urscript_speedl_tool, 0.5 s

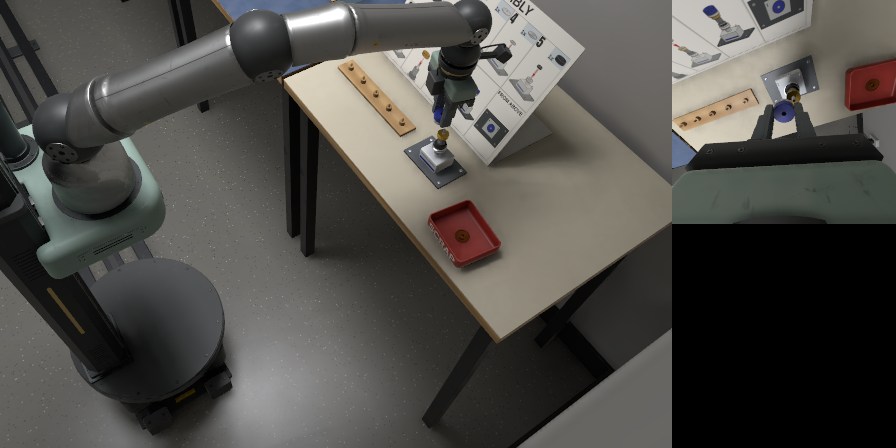R 254 894 829, 0 100 0, 30 0 -95, 28. Base. Camera 1030, 4 84 53, 100 -5 0

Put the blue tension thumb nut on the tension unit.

speedl(in_tool([0.009, 0.028, 0.008, 0.00, 0.00, 0.00]), a=5)
rq_move(255)
set_base([0.000, 0.000, 0.000])
